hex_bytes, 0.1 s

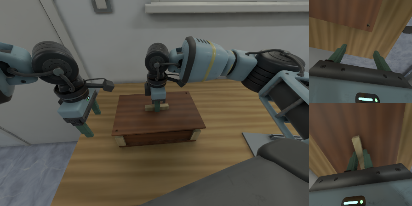R 10 350 326, 1 100 -1, 9 -1 -100, 18. L -207 314 222, -1 100 0, 8 0 -100, 81. Base. Head -18 45. Camera 485, 0 71 71, 100 0 0

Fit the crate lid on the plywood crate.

7F47FE80E8027E3800FFF800800800800800800436800800800800800
